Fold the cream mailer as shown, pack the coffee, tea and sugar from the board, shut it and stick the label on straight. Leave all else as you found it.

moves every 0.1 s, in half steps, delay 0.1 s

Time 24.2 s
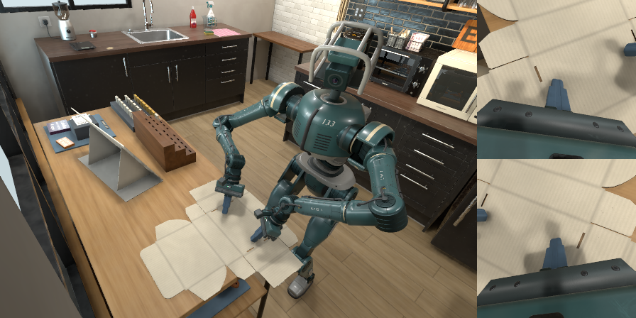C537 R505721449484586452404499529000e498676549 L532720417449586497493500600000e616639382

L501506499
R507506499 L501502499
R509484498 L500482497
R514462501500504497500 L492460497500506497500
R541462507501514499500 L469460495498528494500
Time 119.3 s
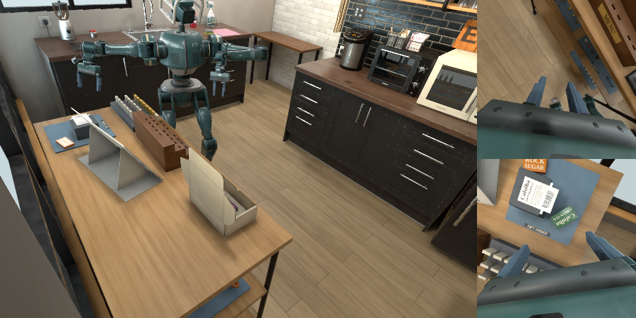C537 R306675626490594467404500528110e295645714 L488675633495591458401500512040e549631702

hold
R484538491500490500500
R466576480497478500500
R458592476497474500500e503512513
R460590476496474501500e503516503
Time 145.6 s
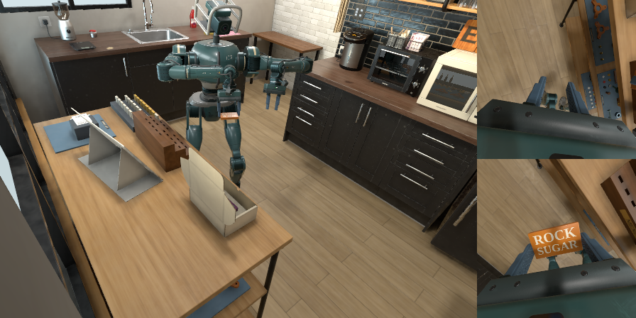C537 R505674572503598483402500483089e428626582 L563672593494592461403486482040e616634669

B521530471
B521532469
B522533468
B522534467
B523535466
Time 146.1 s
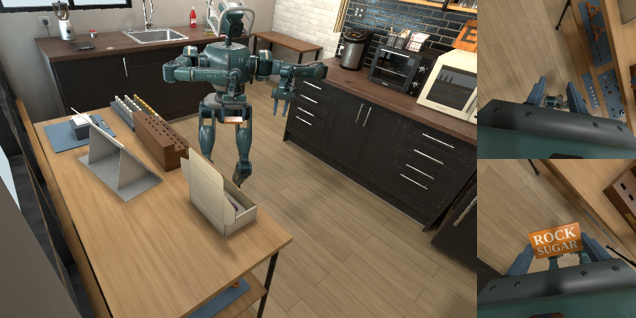C537 R511675561501598483400500494089e435626580 L570672576489592462401486494040e632634645

B524535466
L500500500 B525536465
B524537465
B525537464
B525538464
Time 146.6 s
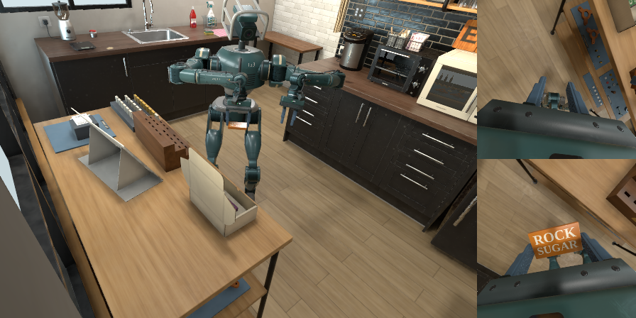C537 R516675548499598483400500507089e444626576 L577672554484592464401486507040e648634615

B526539462
B526539462
B527539461
B527540461
B527540461
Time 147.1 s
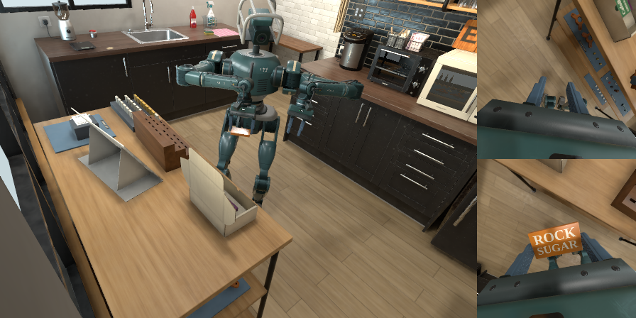C537 R519674533496598483402500521089e452626572 L581672531479592466403486521040e660634581

B527540462
B526539463
B526539462
B526539462
B526539463
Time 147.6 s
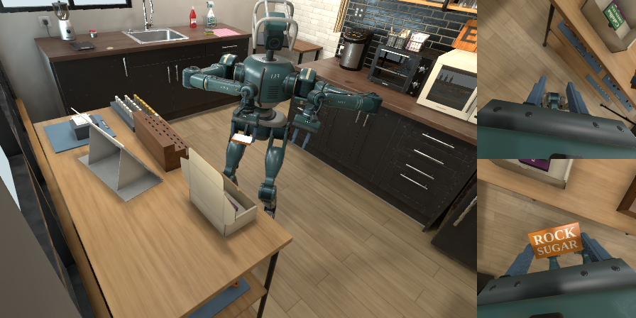C537 R521674518494598484407500536089e460626565 L582672506475592470407486535040e667634543

B525538463
B526538462
B525537463
B525537465
B524536466
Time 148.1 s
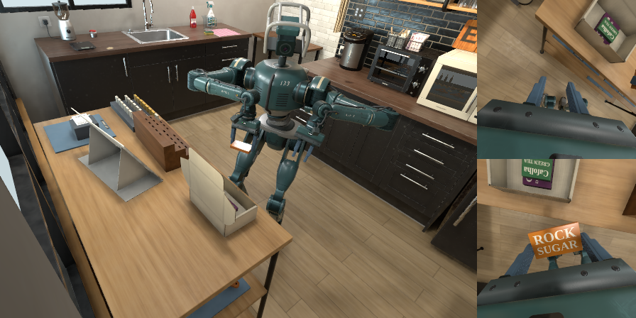C537 R520675502491598485413500549089e467626559 L578672483471592474413486548040e668634507

B523536466
B523535466
B522533467
B522532469
B521531470
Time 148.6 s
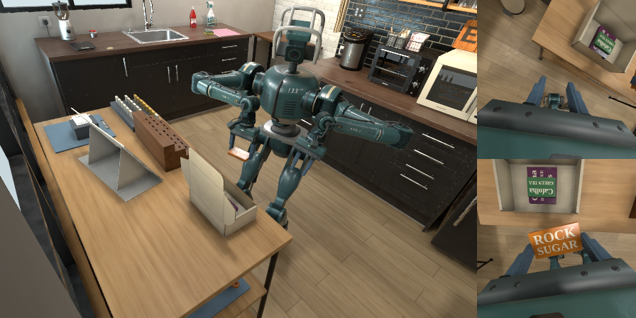C537 R518675489489598486420500560089e472626551 L573672461467592478420486559040e665634474

B520531470
B519529472
B518528473
B517527474
B517525476
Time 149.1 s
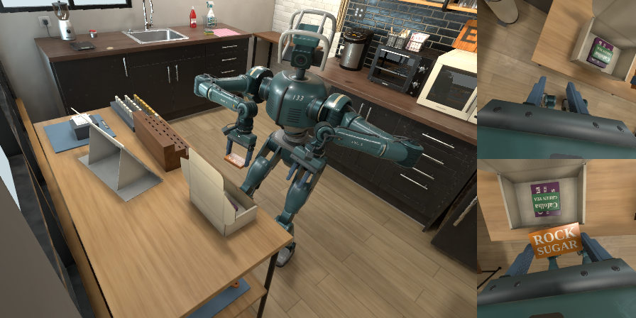C537 R514674478488598487427500568089e476626545 L566672444465592482427486567040e659634447

B516524477
B515523478
B513521480
B512519482
B511518483
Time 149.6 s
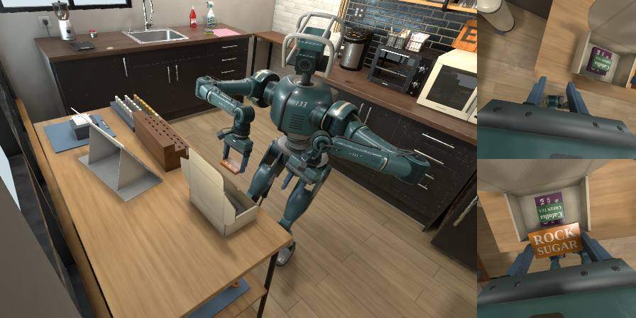C537 R510675469487598489433500574089e478626540 L559672431464592485433486573040e652634426

B511516484
B510515486
B508513488
B506511490
B506509491
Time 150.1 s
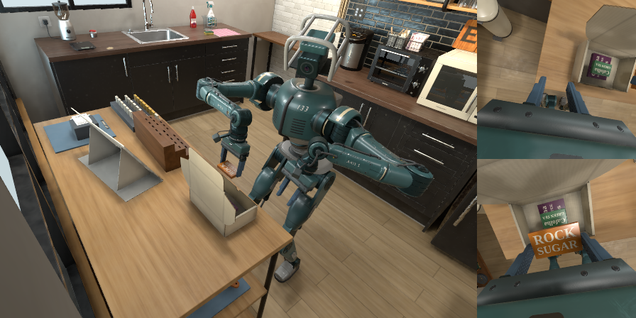C537 R508675464486598489437500578089e480626536 L554672423463592487438486577040e647634413

B505507493
B503505495
B502503497
hold
hold
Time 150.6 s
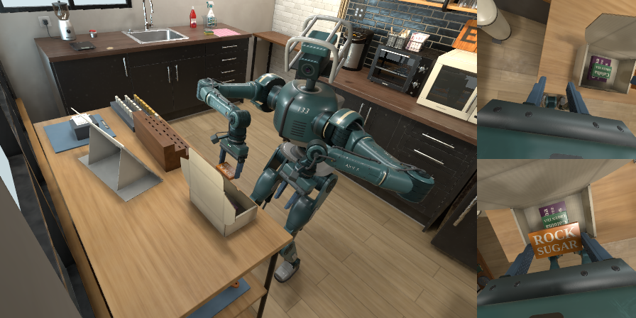C537 R506674462486598490439500579089e480626534 L552672420462592488440486578040e644634407

hold
hold
hold
R495536494
R491572490500498500500
R489586488
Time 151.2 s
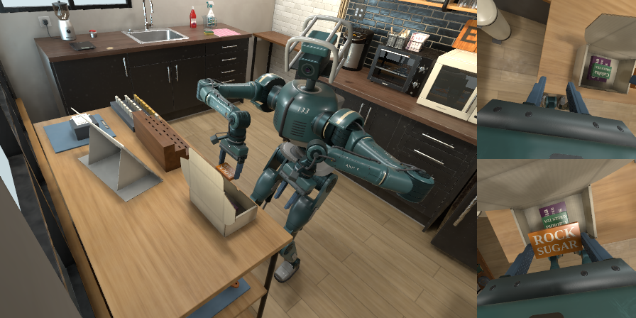C537 R506677461486598490439500579089e480627534 L552672420462592488440486578040e644634407

R488582487500498500500
R489582488500496500500
R488582489e503538495
R488576489e503534497
R491566490e504532496
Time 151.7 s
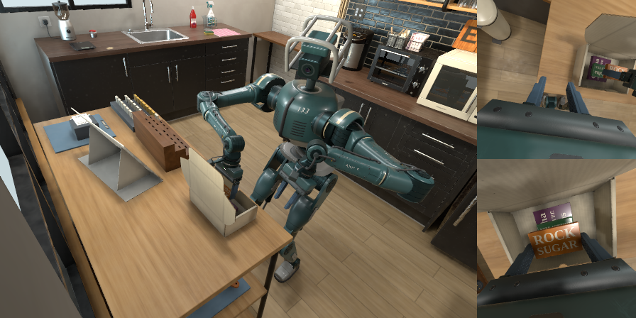C537 R503701458486599490437499578089e480639532 L552672420462592488440486578040e644634407

R496546496e504526496
R499530499e501514501
R500512500
R500504500499500499519
hold
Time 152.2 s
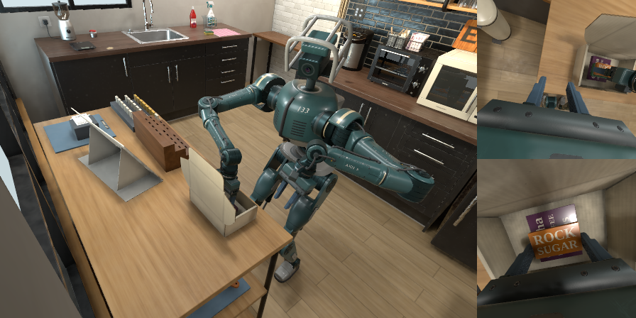C537 R501712457486598490437499578089e481645531 L552672420462592488440486578040e644634407

R501500501500500500500
hold
R500496500 L497500500500504500500
R501476501 L485496498499518501500
R505452506 L469490495497536503500
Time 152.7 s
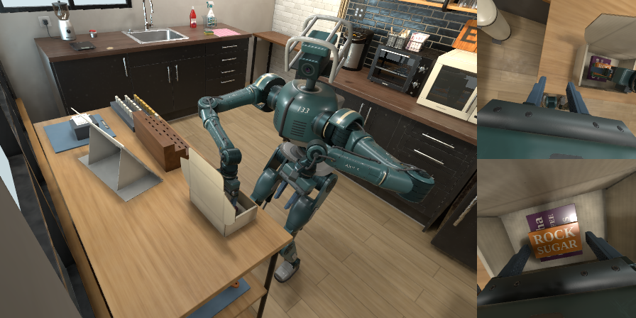C537 R501712457487598489437500578108e481645531 L552672420462592488441486579040e644634407

R510428515 L462490493496544501500
R510416526497498497460 L462490493496546501500
R487428543494494490460 L462488493497544503500
R462448560493490483460 L462488493497544503500
R446464566491488478460 L461490495496544501500
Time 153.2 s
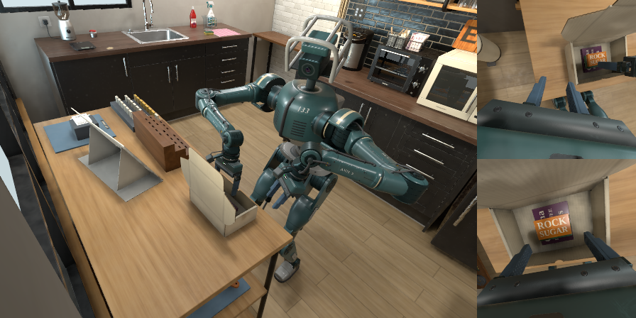C537 R502694463490599486435504576098e477637539 L542670418458591500475488596040e637634405

R439474567490488477460e471502612 L462490493496544501500
R438478568489488478460e480504614 L464490492497544503500
R438476568489488478460 L464492492497544503500
R434476564490486477460 L464492492497546503500
R428478558489486475460 L464494489494546502500e455492497
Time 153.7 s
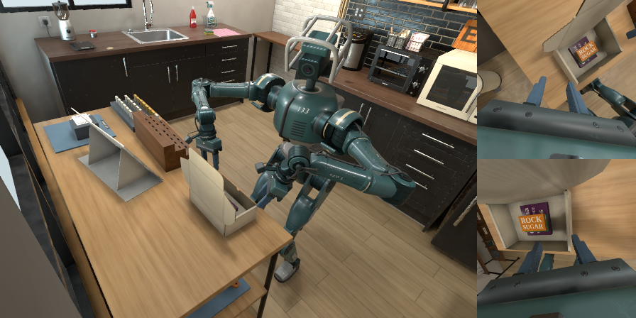C537 R486686481513596476430526567053e470639569 L532667416460591514517492598040e627634403

R423480539486486475460e503510543 L465498485494544502500
R415480522486484475465 L467498481497544503500
R412484495487484477500 L467504478497544503500
R412490476489484478500 L470510476496544501500
R427494469491486481500 L474508477497538503500
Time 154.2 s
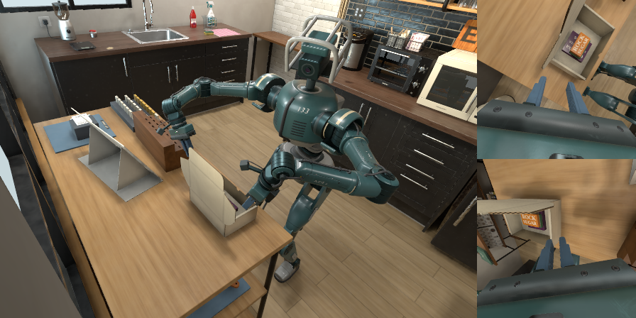C537 R464680490539586468431550552008e470642577 L523666412467591526557497582040e614633403

R442496471492488485500 L480506480497530503500
R448496471494490490500 L484506482497526503500
R466496480496494493500 L488504489499518501500
R488500489 L495502494499508501500
hold
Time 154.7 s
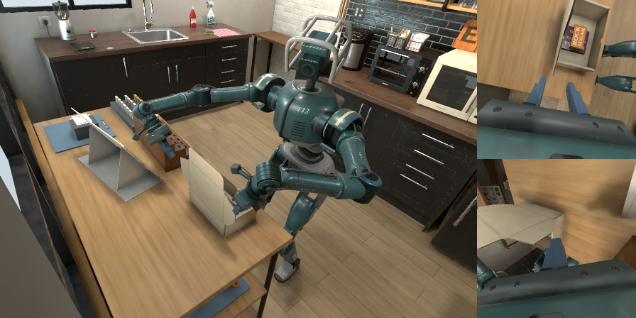C537 R449678483554577467434564540000e472642555 L517668407474591532577499564040e603635404

hold
hold
R500500500
R503500495500496500500 L497508503500500500490
R513500478500486500500 L490528509499498501500
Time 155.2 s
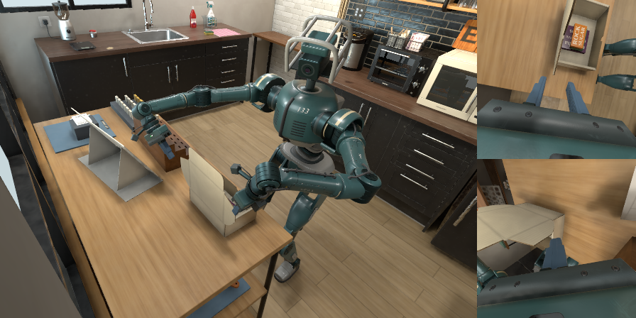C537 R448678483554578467434563541000e472642554 L517668407474591532578500563040e603635404

R525502465500478500500 L484546515499498501480
R532502464500478500500 L486546515499500501500
R527502473500482500500 L488536513499500501477
R515500487500490500500 L494520508
R504500496500496500500 L497508503
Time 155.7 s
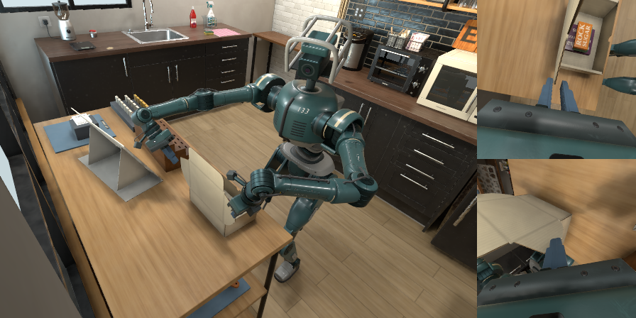C537 R454678475559577476428563529000e476641541 L514678410473591530577502564011e602639404

hold
L499504501
hold
R503500503 L500506503500496500500
R514500509500502500500 L505506509500480500500
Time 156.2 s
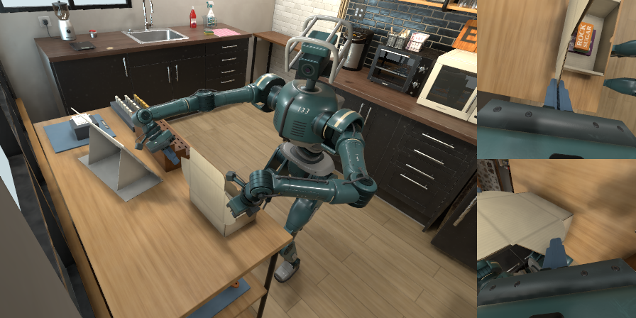C537 R455678475559578478428563528000e477641539 L514678410472591530577502564002e602639404

R524500518500504500500e476508569 L512506516500462500500
R528500523500504500500 L516506521500452500500
R530500522500504500500 L516508524501446499500
R532500517500506500500 L513508523501442499500e534490496
R535500515500506500500 L511508525501440499500
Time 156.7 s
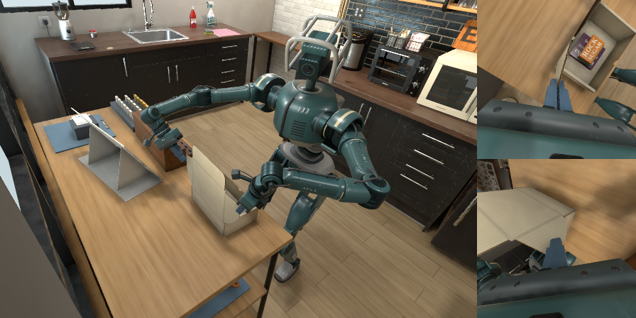C537 R462678480558578475428563531000e472643554 L517678415462591517546502589002e611639403

R536500511500506500500 L510508529500438500500
R538502507499506499500 L508508530499438501500
R537504502500506497500 L505510530499438501500
R536504498501506499500 L501508528499440501500
R535502491500506500500 L497508530499440501500
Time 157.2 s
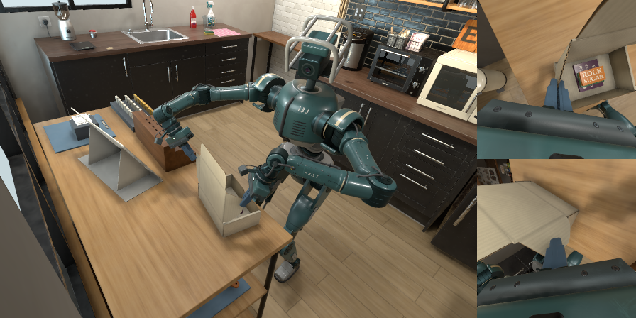C537 R472679482556578472431563535000e470645566 L519679424455589494491502600002e615637402

R532502488500506500500 L494510529497440503500e446492505
R529504488500506500500 L494510529497440505500e439490509
R529508488499506499500 L493510528497442505500
R529510490499506499500 L494512527495450510500
R527512495 L500516524489460515500
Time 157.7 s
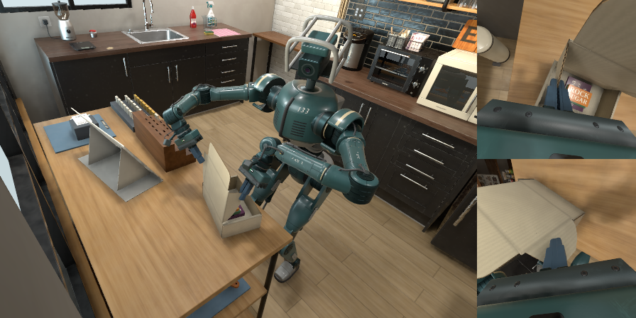C537 R480680479554578468433563539000e470647568 L517680432458585470439498580002e603636404

R527520503 L507522520483476517500
R526528512 L514528519477488523500
R526534517 L517534517473496524500
R524538518e501506523 L519540515472500522500
R519542518503500500500e503508524 L516540512470500524500
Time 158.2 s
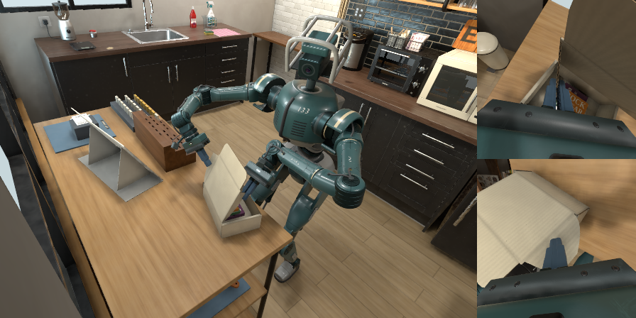C537 R487685481554577467433563539000e471649573 L520687437444566450429492570005e596642405

R516544518 L514540509469502525500
R512544516 L511536506472502522500
R505540517 L510534502473502518500e479534513
R494534524 L507524499477504510500
R483520529501494504540 L503518495481504503500
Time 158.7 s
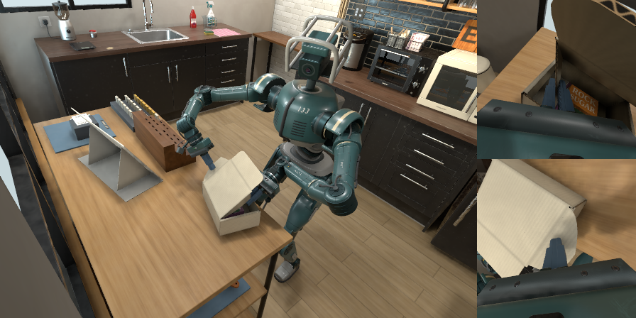C537 R490693486554577468433563539000e471652578 L524695440429538441434492574006e594653407

R477480528499484517540 L500512494487500498500
R480444529500474530540
R486418523498468537540 L499500493
R492408515497462542540e493438483
R503412503497456548540e493436471
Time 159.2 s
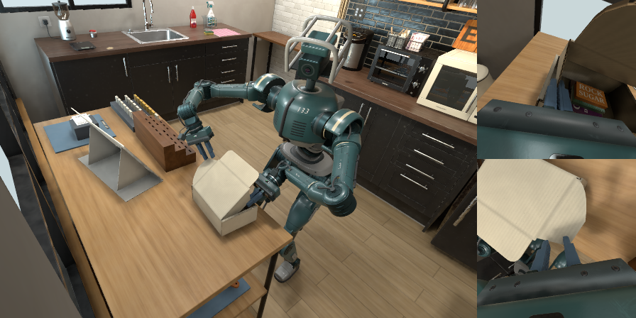C537 R486681493541588476414546523031e471646580 L525697440427535441436496577002e594654408

R513420491497452551500e497436460
R525432480495452552500e500442449
R532440469495450552500
R538450456495450552500
R543462443496456549500
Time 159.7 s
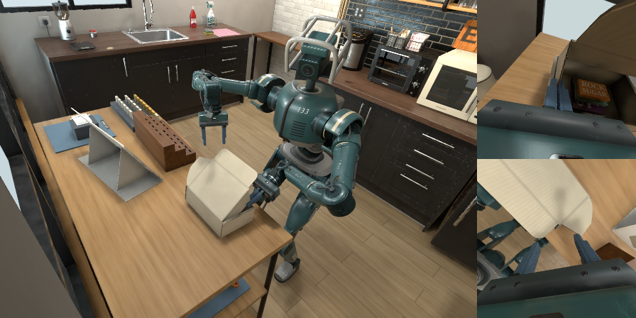C537 R492661488503599483402499478066e470629569 L525697439429535439434497575002e593654408

R547478429496464541500
R546494419498470531500
R544504413498476525500
R544508411497478524500
R544508413496478522500e543482416
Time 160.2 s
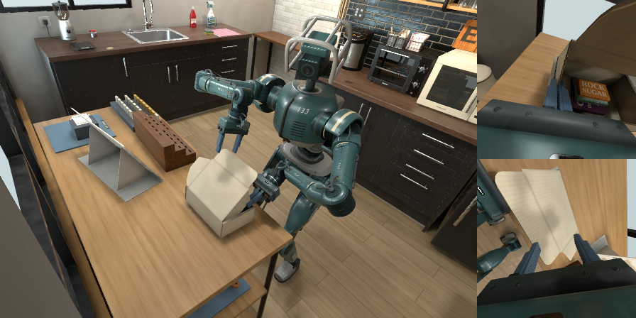C537 R504658467475594478420467450066e477620544 L525697439429535439434497575002e593654408

R539506423497482518500e542482430
R521504457498490510500
R505502488
hold
hold
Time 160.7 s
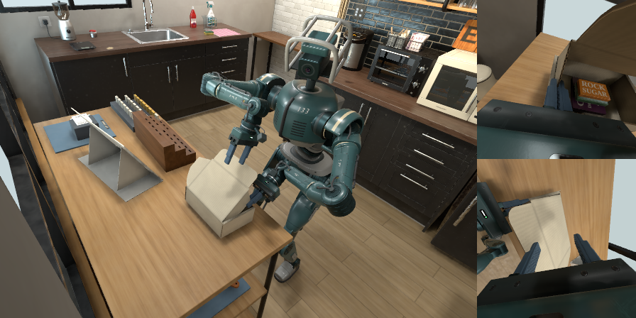C537 R510659454467591474430458442066e485617529 L525697439429535439434498575002e593654408

hold
hold
R501502501
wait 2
R480494541501508492460
R461488580501516483460 L499498499500500500500
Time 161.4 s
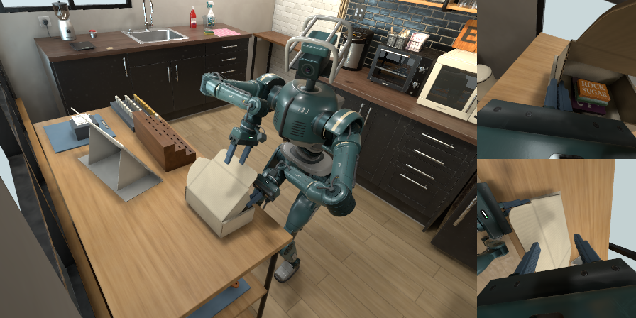C537 R511659454467591474430458443066e485617530 L525697439429535439434498575002e593654408

R453486598501520477460 L496498498503500495500
R453488598501520477460 L493496495508500491500
R455488594503522479460 L492496494509500489500
R452490593504524475465e474514603 L491492492511500488500
R442500586505528469500e481520602 L489486491514498482500
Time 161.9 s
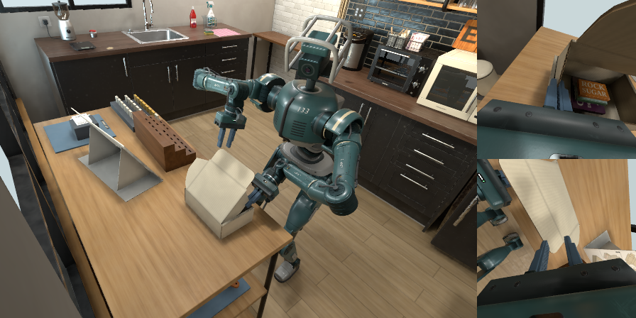C537 R499656478481596479414473456026e474621554 L523697438431543441434498575002e595651407

R433510575504532465500 L488478489517498477500
R425520561504538459500 L485468486523498472500e510444491
R421530549506544452500 L485462484529498466500
R418536538504546451500 L484460479528502462500
R419538529504544454500 L486462478525510462500
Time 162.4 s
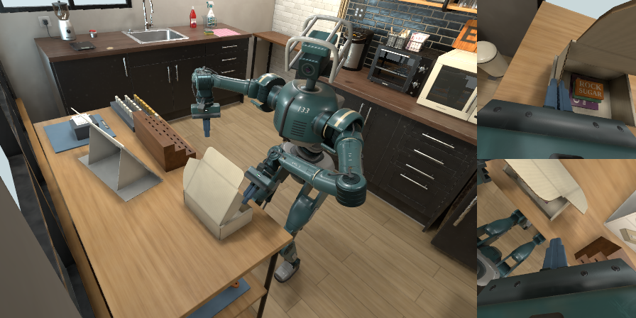C537 R481659497511598483401509487000e470630578 L520689435446570453434498575002e598639405

R419542511504544454500 L493468471516528467500
R423546485506542455500 L502478466507546472500
R432548456505538461500 L507486462500556482500
R440548435503532468500 L509492465495560488500
R449544430502526475500 L509496468492556494500
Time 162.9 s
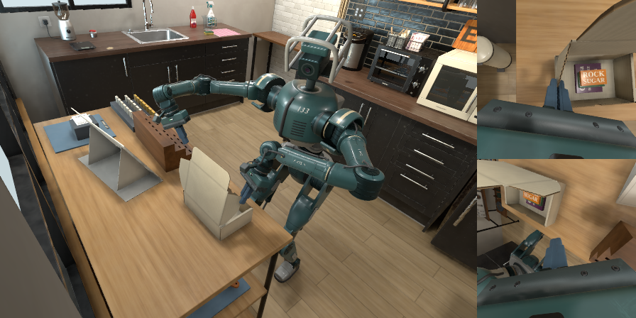C537 R459671496544587475417549526000e470639575 L518682427459588478461505592002e607632403

R453540432502524475500 L508498469490554495528
R468528451501518483500 L506498479493538498500
R489514478 L503500492497516500500
hold
hold
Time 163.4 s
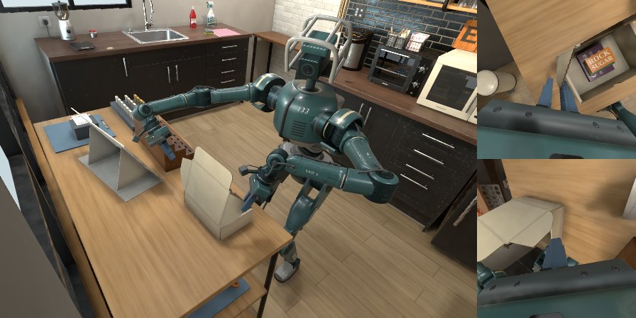C537 R449679483554577468434563540000e472643555 L520681421456589488499513599020e615632403

hold
hold
hold
L500500500500500500510
L504492502498502504500
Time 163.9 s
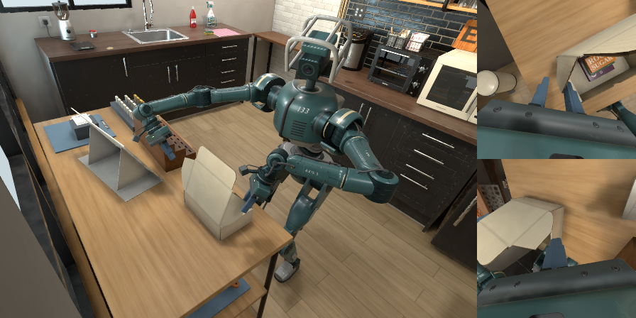C537 R449679483554578468433563540000e472643555 L520681421456589488499513599030e615633403

L514480504496506511500e533494501
L518470505496510517500e551496500
L518470505496510520500e551502503
L514478504496508514500e538500504
Re500494503
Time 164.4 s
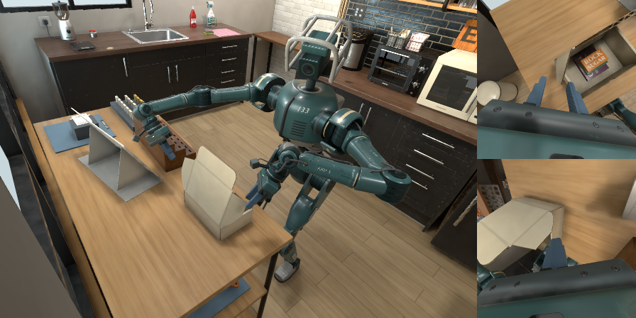C537 R449679483554578468433563540000e472643555 L524675422444582488504517599040e624632403

hold
hold
R502500496500498500500 L500504500500498503490
R509496484500490500500 L493522504497492508500
R519494470500480500500 L485542508492488515483
